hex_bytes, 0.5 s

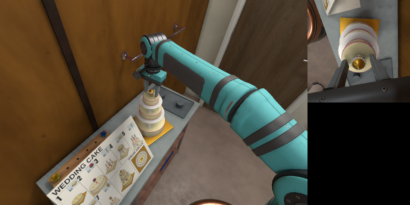R 16 493 539, 0 100 0, -83 0 56, 47. Camera 763, 4 72 69, 100 -6 0

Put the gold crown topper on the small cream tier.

8B36913C980080080092D
